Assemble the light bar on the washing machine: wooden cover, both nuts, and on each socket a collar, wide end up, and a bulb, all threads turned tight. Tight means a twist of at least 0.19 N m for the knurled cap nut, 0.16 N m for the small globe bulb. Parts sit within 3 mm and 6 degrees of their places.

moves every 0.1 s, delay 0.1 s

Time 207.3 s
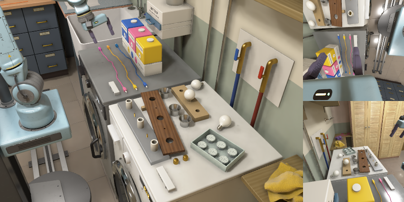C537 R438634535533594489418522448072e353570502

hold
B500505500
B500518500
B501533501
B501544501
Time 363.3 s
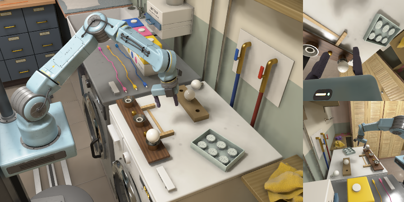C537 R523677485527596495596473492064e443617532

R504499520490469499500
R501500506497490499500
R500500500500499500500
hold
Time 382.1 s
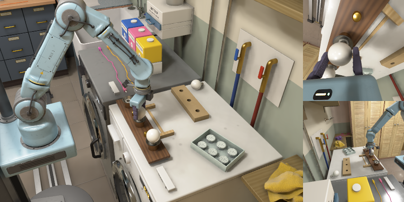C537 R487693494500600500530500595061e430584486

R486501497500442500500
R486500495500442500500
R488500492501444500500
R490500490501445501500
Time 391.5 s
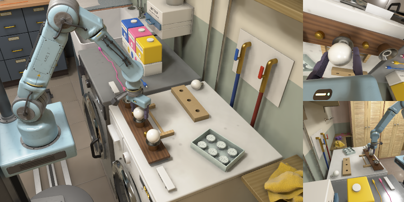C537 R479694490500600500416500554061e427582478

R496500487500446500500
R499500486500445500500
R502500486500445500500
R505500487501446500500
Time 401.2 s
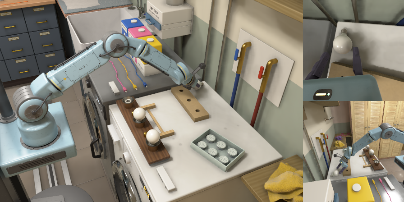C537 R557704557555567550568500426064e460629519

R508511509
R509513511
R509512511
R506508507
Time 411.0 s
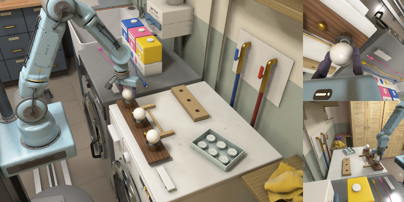C537 R464692522500600499409501542052e419580494

R509501509500557500500
R511501507500557499500
R512501505499557499500
R513501502499557499500
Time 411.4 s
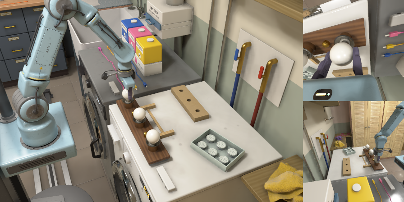C537 R468692526500600500472500596052e419581502

R513501499499557499500
R512501496499556500500
R511501494499557500500
R510501492499558500500
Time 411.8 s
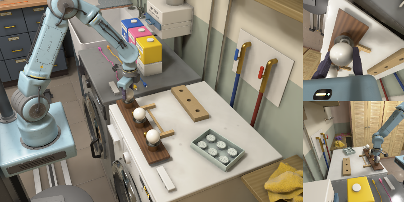C537 R474692525500600501553499585052e419584508

R508501490499558500500
R505501488499557500500
R502501488499556500500
R500501487499557500500
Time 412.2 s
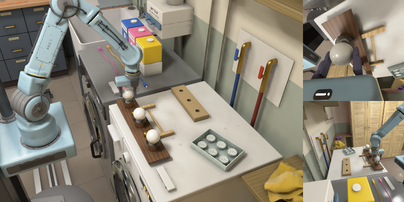C537 R477693520500600500599500515052e418586515

R497501488499557500500
R494500488499557499500
R492500490499557499500
R490500492499557499500
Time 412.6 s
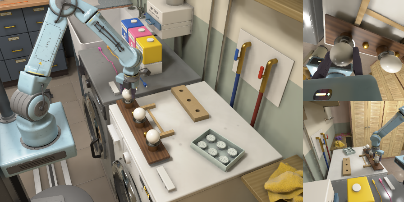C537 R475693515499600500576501435052e415589522

R489500494499557499500
R488500496498557499500
R487500499498557499500
R487500502498556499500
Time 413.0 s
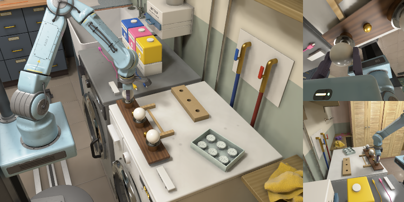C537 R470693513500600501500501400052e409593533

R490500503498547500500e485527536
R493500503498534500500e489531536
R496500502499520500500e493526528
Re497514514
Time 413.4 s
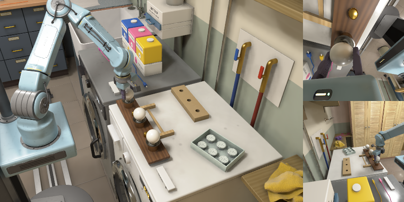C537 R466693514501600500442501419052e403603547

hold
hold
hold
R500500499499500500510
R500500499499500500509
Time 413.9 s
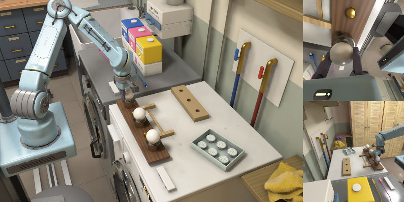C537 R466693515500600500440501420052e402607550

R500500500
R500500501500500501500
R500500500500497501500
R500499498500492500500e501500499
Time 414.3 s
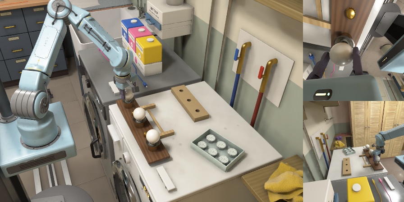C537 R466693514500600500440500420061e402607550

R503499495500479500500
R508500494500461501500
R513500495501449501500
R514500498501445501500
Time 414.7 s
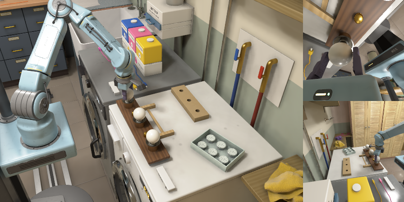C537 R468693512500600500478499402061e404603546

R514499502500443500500
R514499505500442500500
R513500507501443501500
R511500510501443501500
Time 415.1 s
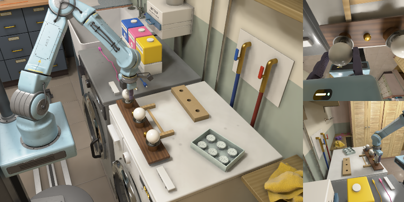C537 R474693514500600500559500419061e411594533

R508500512500443501500
R505500514500442500500
R503500514500443501500
R500499515501443501500
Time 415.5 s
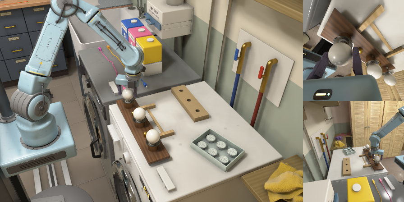C537 R477693519500600500600500492061e415590524

R496500514501443501500
R493501513500444501500
R491500511500444500500
R489500509500443500500
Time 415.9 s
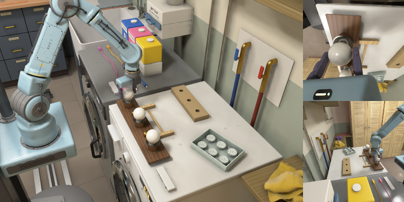C537 R475693525500600500572500570061e417586516

R487500506501443501500
R486500504500444501500
R486500501500444501500
R485500498500443501500
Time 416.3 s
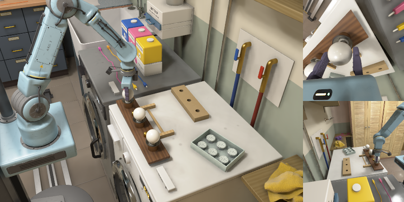C537 R470693527500600500494500600061e418583509

R487500494501443500500
R487500491501443500500
R490499489500444501500
R493500488500445501500
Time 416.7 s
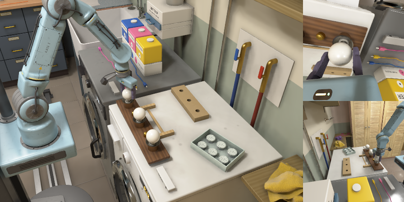C537 R464693524500600500421500561061e418580500

R495500487501446500500e501497484
R498500486501446500500
R501500486500446500500
R504500487500447500500
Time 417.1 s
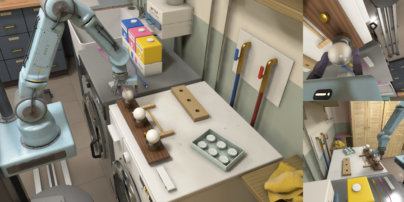C537 R463693518500600500401500484061e419579493

R506500488500448501500
R508500489500447501500
R510500491501448500500
R509500495501460500500
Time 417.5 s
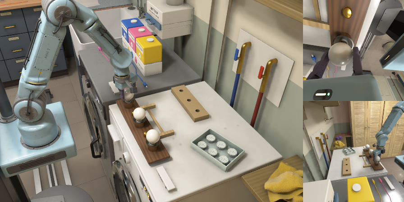C537 R466693513500600499442499419061e422579485

R507500497500473500488
R504500501500487500500
R501500503
R500500502500500500494
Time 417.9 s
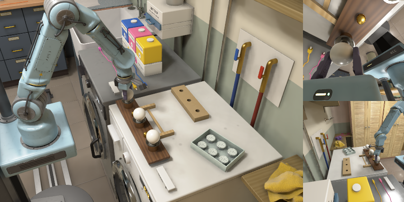C537 R468693513500600500473500404053e425580482

R500500502
hold
hold
R498500502500509500500
R496500502500520500500
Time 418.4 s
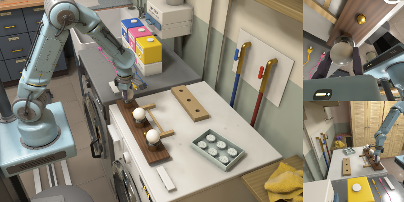C537 R468693513500600500473500404052e425580482

R493501504500535500500
R491501507500548500500
R492501509500554500500
R494501511500555500500
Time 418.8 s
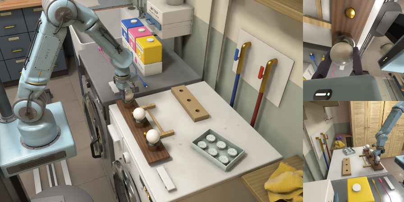C537 R466693514500600500431500428052e422579486

R496501512500556500500
R498501512500554500500
R501501512500554500500
R503501512499556500500
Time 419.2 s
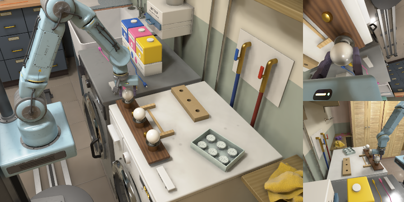C537 R463693519500600500400500501052e419579493

R506501511499556500500
R508501510500556499500
R510501508500557499500e497505522
R512501506499558499500
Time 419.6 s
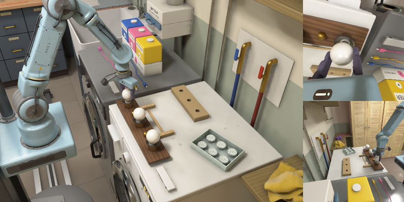C537 R465693524500600500434500575052e418581501

R513501503499557499500
R513501500499556499500
R513501497499557500500
R512501495499557500500
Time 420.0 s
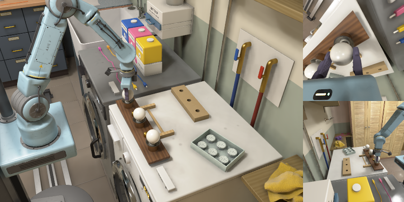C537 R471693526500600501513499599052e417583509

R511501493498557500500
R509501490498557500500
R506501489499557500500
R504501488499557500500
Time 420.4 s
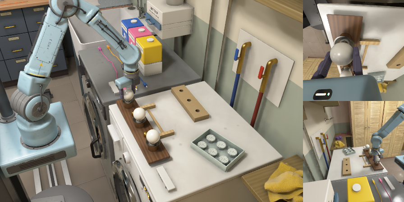C537 R475693523500600500584500554052e417586517

R501501487499557500500
R498500487499558500500
R495500488499557499500
R493500489499557499500
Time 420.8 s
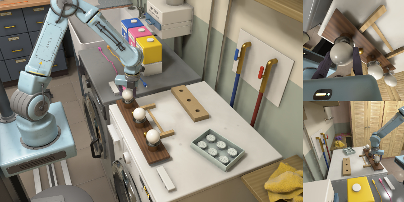C537 R476693518500600500596500471052e415590524

R491500490499557499500
R490500492499557499500
R488500495499558499500
R488500498498557499500
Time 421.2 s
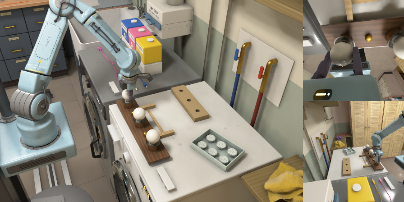C537 R473693514499600501541501409052e410595534

R487500500498557499500
R487500503498557499500
R490500504499548500500e486535536
R494500504499533500500e492537532
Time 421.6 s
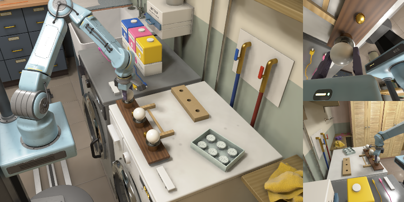C537 R467694514501600501458501409052e404605548

R497500502499519500500e496528522
hold
hold
R500500499500500501510
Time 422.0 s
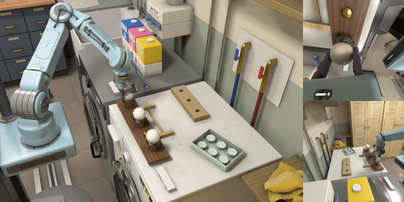C537 R465694515501600500431501428052e401616557

R500500499500500501509
hold
hold
hold
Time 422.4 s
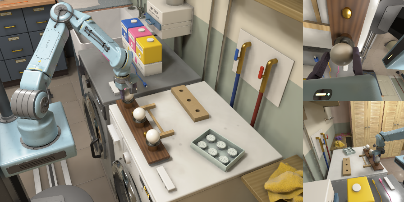C537 R465694515500600500431500428061e401615557

R500500499500496500500e499505503
R499500498500491500500e500503502
R502500496500478500500
R507500494500461500500
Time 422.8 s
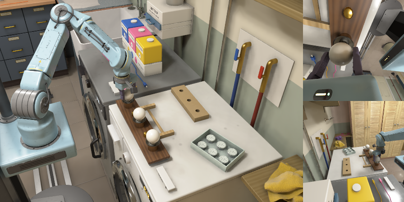C537 R465694514500600500438500421061e401616557

R512500494500449501500
R514500497500444501500
R515500500500443501500
R514499503500444500500
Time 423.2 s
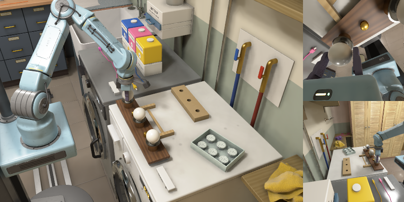C537 R471694512500600500510500400061e407605548

R513500506501444501500
R512500508501444501500
R510500511500444501500
R507499513500444500500
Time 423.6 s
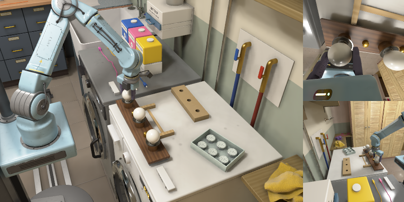C537 R476694515500600500581500441061e412596536

R504500514501444501500
R501500514501444501500
R498500514500444501500
R495500514500444501500
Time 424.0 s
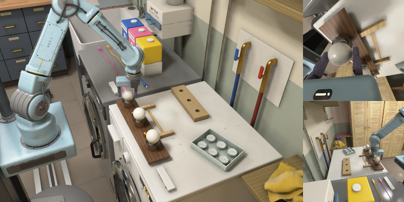C537 R477694521500600500598500521061e415591526

R493500512500445501500
R491500510501445500500
R487500508501443500500
R486500506500444501500
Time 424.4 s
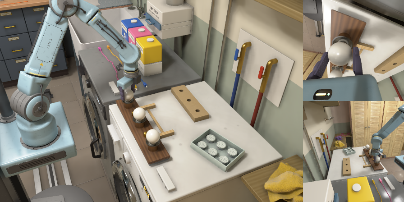C537 R474694526500600500550500587061e416587518

R486500503500444501500
R486500500500444501500
R486500497500444500500
R487500494500444500500e498494483
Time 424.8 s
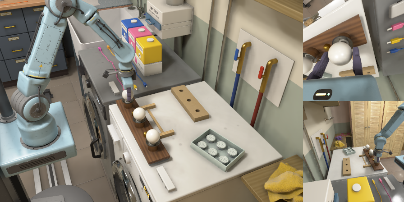C537 R468693527500600500468500595061e416583509

R489499491501444501500e499494482
R491500489501444501500
R493500487500445501500
R496500486500444500500
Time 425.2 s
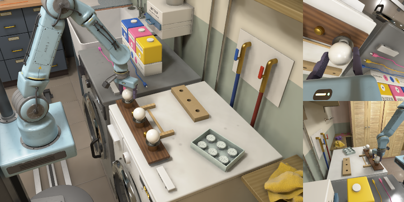C537 R463694523500600500408500539061e417580501

R499500486501444500500
R501500486501446500500
R504500487500447501500
R507500488500447500500
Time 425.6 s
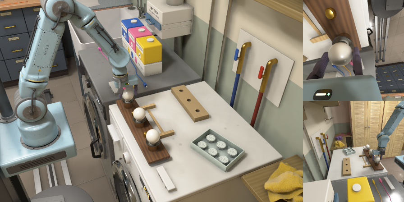C537 R463694517500600500409500459061e419579493

R508500491501454500500
R506500494500466500500
R505500498500480500488
R503500501500492501500
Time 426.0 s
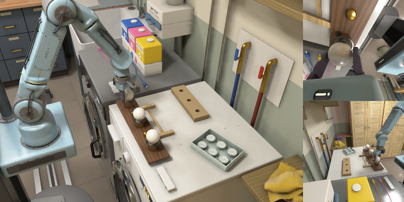C537 R466694513500600500448500414061e422580486

R502500502
R501500502500500500500
R501500501500500500494
hold
